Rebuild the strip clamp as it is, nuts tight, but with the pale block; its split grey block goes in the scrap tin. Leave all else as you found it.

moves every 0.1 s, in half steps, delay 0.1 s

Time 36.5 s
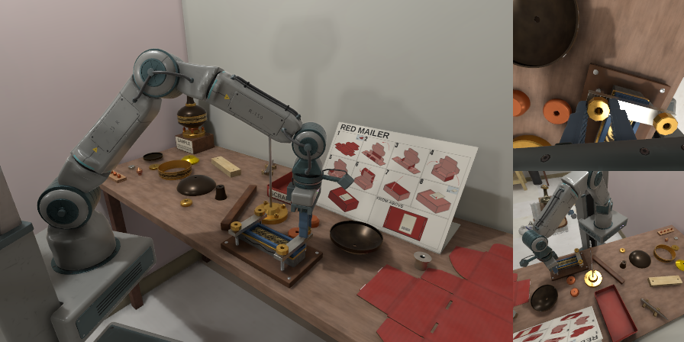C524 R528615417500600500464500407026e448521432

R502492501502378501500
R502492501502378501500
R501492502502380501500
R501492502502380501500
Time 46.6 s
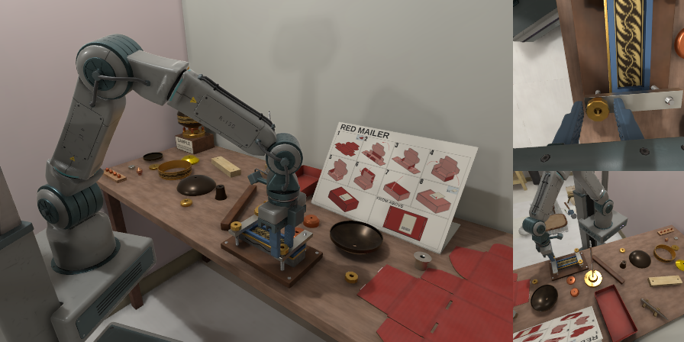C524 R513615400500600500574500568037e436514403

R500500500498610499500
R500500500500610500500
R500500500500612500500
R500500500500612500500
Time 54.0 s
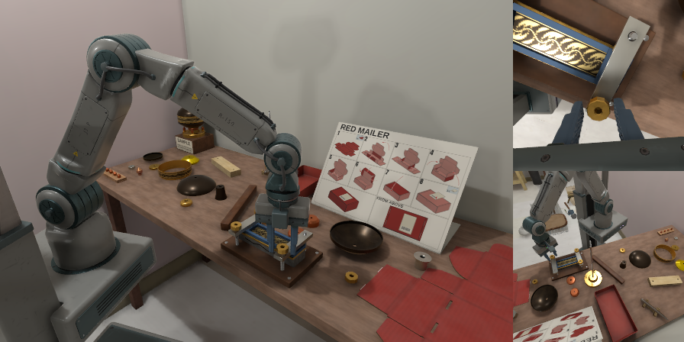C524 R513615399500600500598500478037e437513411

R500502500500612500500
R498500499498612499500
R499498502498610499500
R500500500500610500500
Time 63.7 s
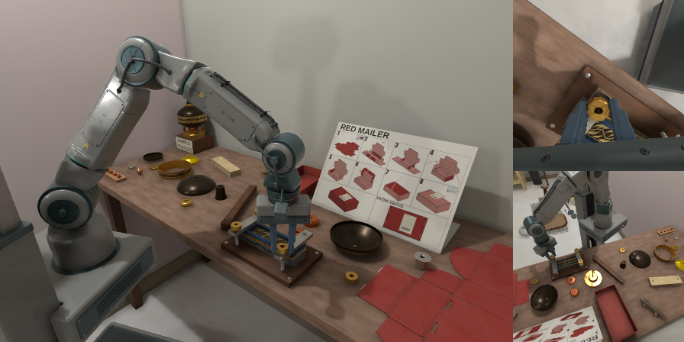C524 R513615399500600500400500502026e441516431

R500500500502392501500
R500500500502392501500
R500500500502392501500
R500500500502392501500
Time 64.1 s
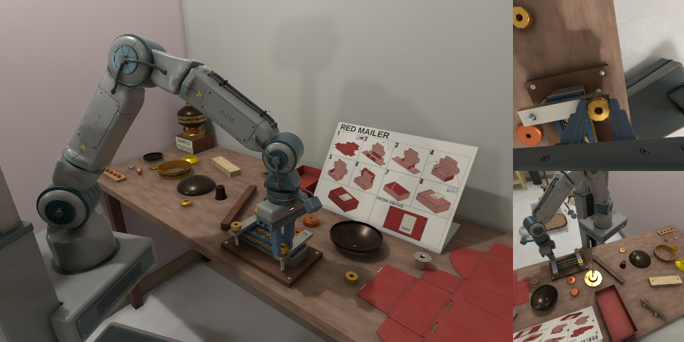C524 R513615399500600499432500427026e440514425

R500500500502392501500
R500500500502392501500
R500498500502392501500
R500498500501392502500
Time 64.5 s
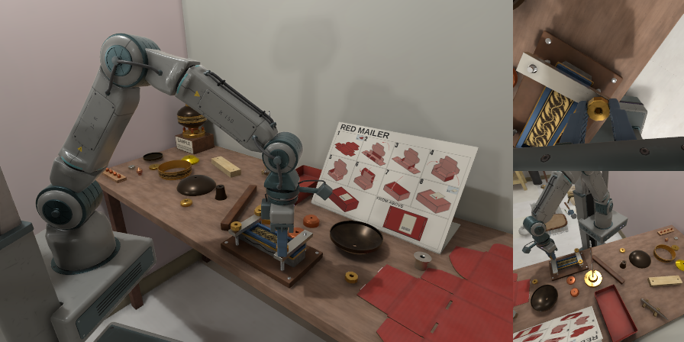C524 R513615399501600499500499400026e438513420

R500496500501392502500
R500496500501392502500
R500496500501392502500
R500494500501392502500
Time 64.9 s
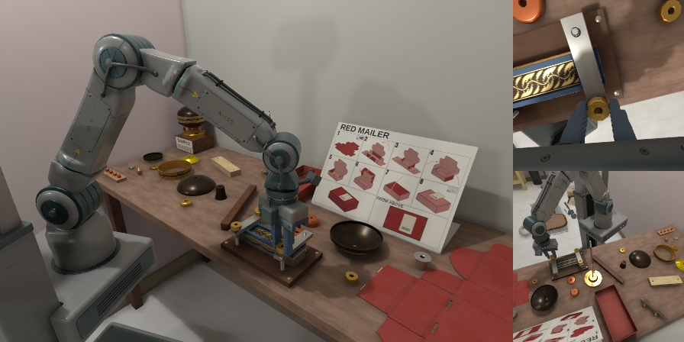C524 R513615399501600499561499421026e437513416

R500494500501392502500
R500492500501392502500
R500492500501400502500e497502468
R500492500501434502500
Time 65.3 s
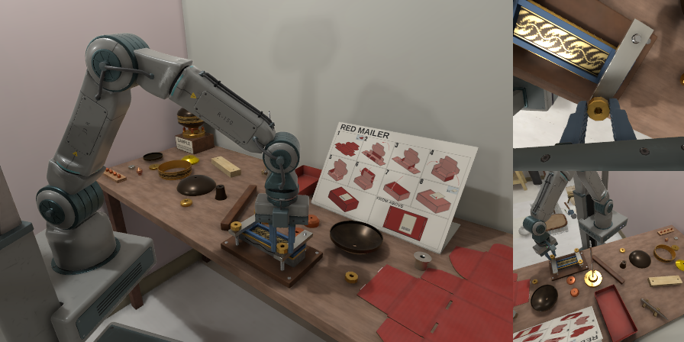C524 R513615399501600500600499493026e436513411

R500492500501472502500
hold
hold
R500492500499468502500
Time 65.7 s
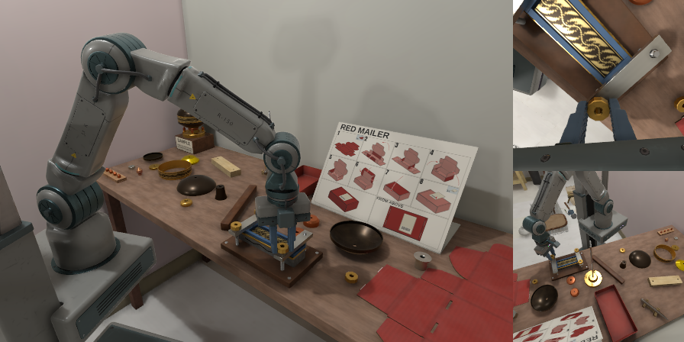C524 R513615399501600500599499514026e436513408

R500492500499434502500
R500492500499416502500
R500492500499414502500
R500492500499414502500
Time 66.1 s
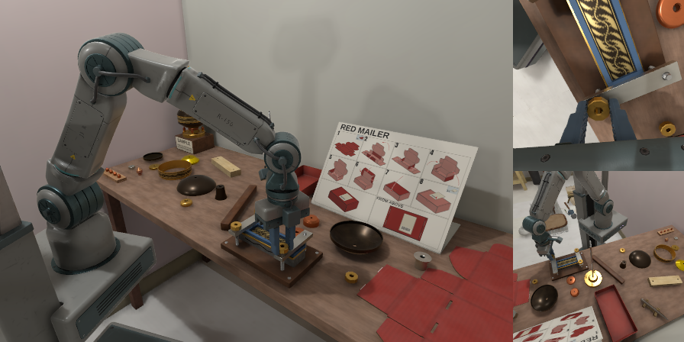C524 R513615399501600500584499554026e435513405

R500492500499420502500
R498500499499448502500
R498502499
R499500502500496500500
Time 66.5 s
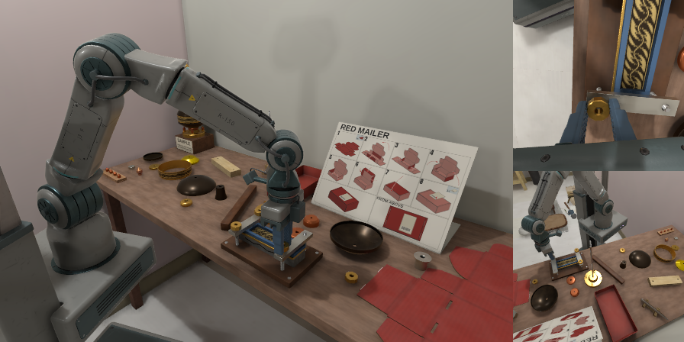C524 R513614399500600499552500586026e435513402

hold
R500500500
R501492496500512500500
R506476493500530500500
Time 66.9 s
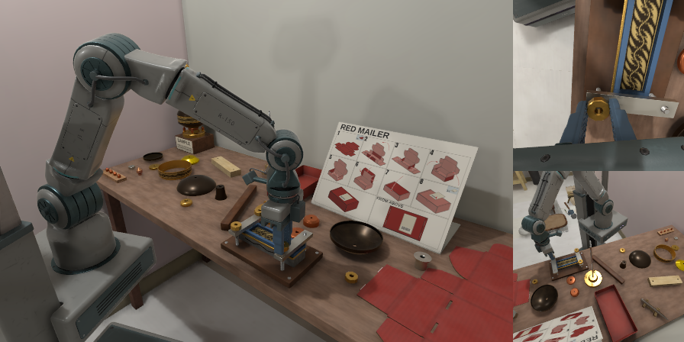C524 R513614399500600500551500586026e435514402

R517468484500556500500
R533474470500584500500
R547488459500602500500
R550496454500606500500
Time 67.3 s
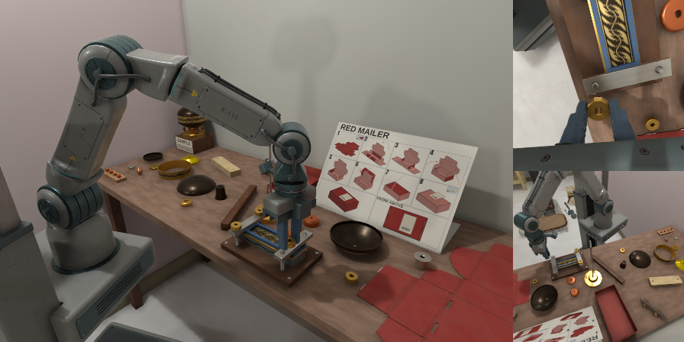C524 R517609395500600500584500555026e436514403

R550498454498606499500
R551500452498608499500
R550504454498608499500
R550510454500608500500
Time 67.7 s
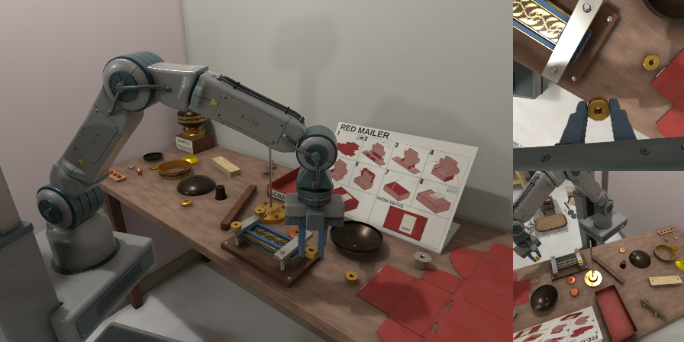C524 R528608386500600500599500483026e445521404

R547520457498606499500
R543534460498606499500
R531548471498600499500
R519558483500590500500
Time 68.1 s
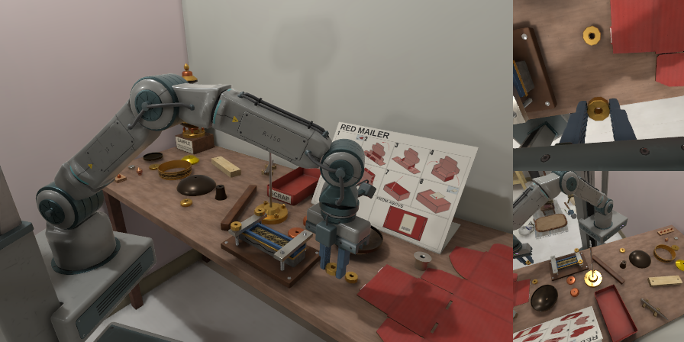C524 R537613378500600500562500421026e455531404

R509568492500566500500
R501574496500534500500
R501566498
R500546500
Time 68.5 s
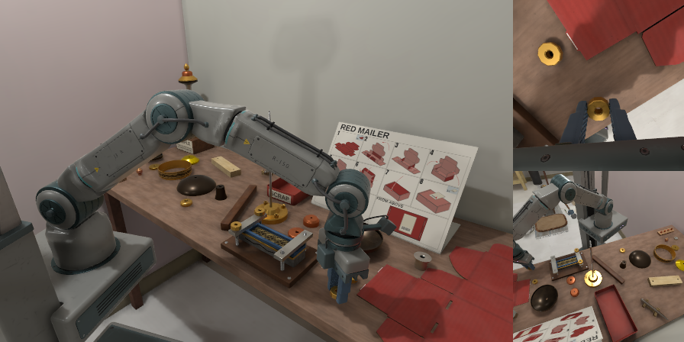C524 R539627376500600500528500404026e461538405

R500524500
R498512501
R498504499500500500513
hold
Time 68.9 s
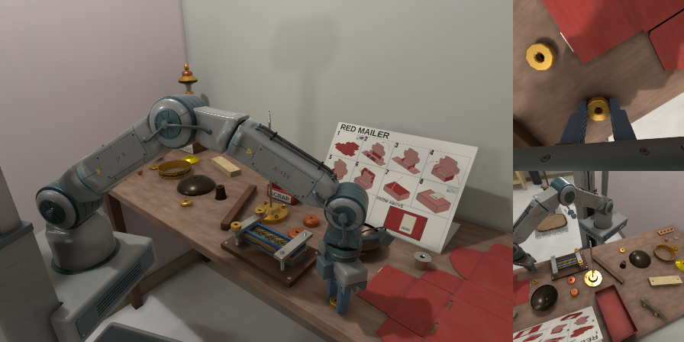C524 R539632376500600500528500404026e463540405

hold
hold
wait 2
R500478500
R500456500500502500500
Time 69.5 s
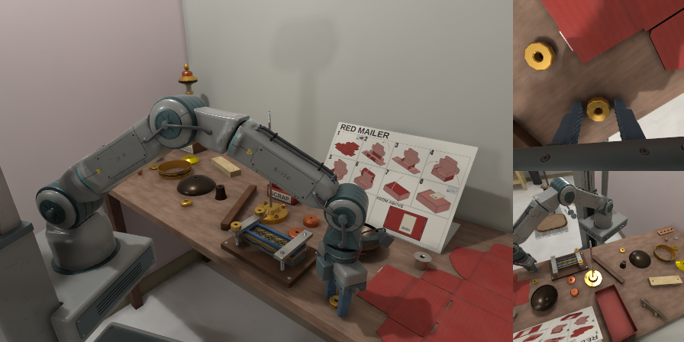C524 R539632376500600500528500404039e463540405

R499428502498512499500
R496416505498530499503
R485414517500562500500
R469426529500592500500
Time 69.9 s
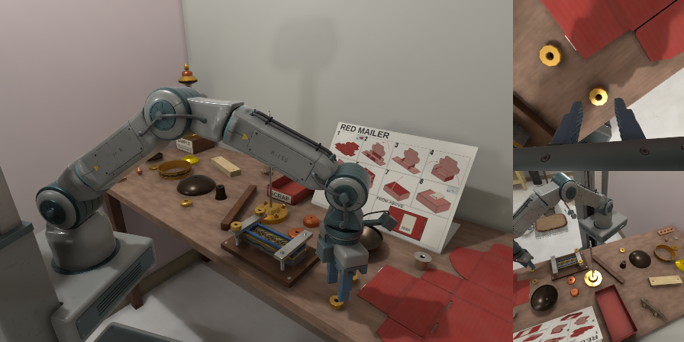C524 R539620376500600499519499402043e460536406

R453448543500608500500e460442547
R443468553500610500500e454442553
R436486557500612500500e453446557
R435494561499612502500
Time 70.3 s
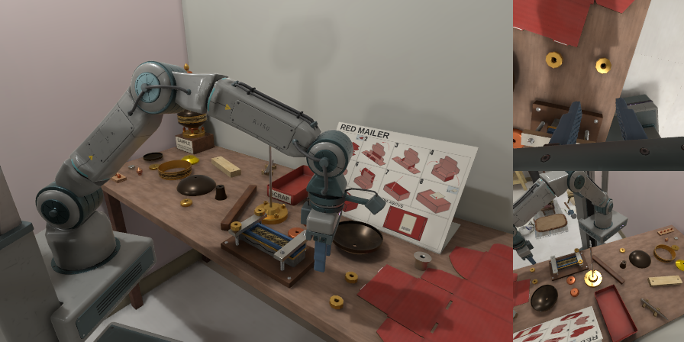C524 R530609384501600500452500412042e452525415

R434498562499612502500
R435498561499612502500
R435500561498612499500
R436500559498612499500
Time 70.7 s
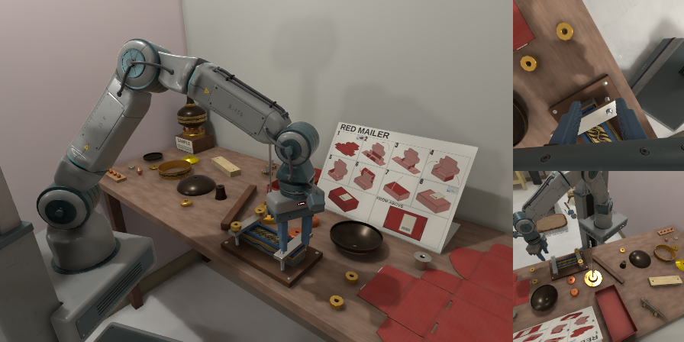C524 R519608394500600500408500462042e442516427

R435500561500612500500
R435500561499610502500
R435498561499610502500
R435498561500612500500
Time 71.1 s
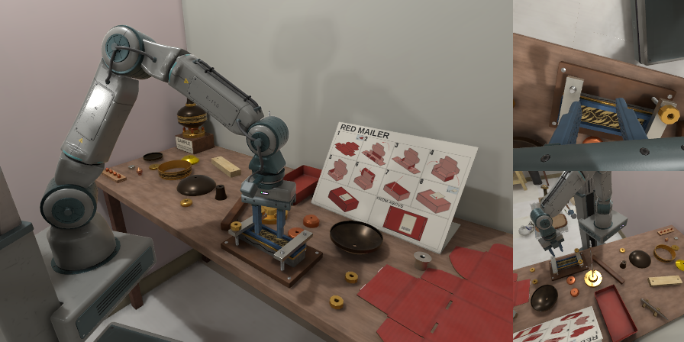C524 R504608408500600500411500546042e431510438

R436500559500612500500
R436504557500610500500
R447518549499602502500e457490527
R458532538499588502500e478500527
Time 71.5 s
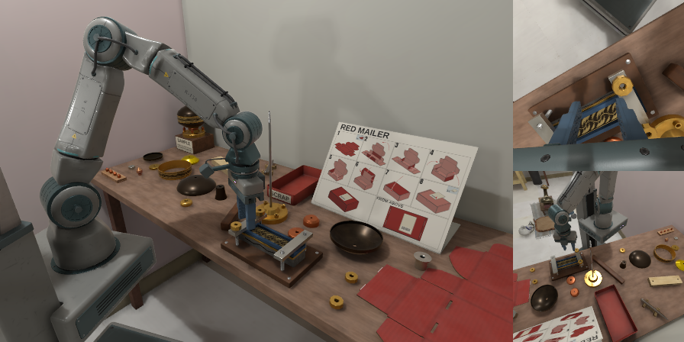C524 R491608419501600500469500595042e419505445

R478538521499556502500e501508525
R491534508e512508518
R500520500
R500508500500500500500
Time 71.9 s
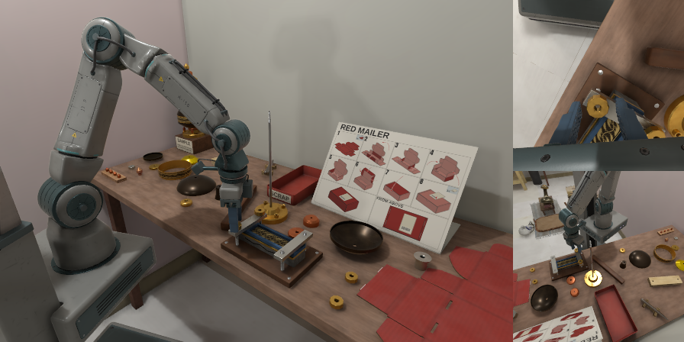C524 R485615425500600500510500599042e417506449

hold
hold
hold
R500500500500500500460
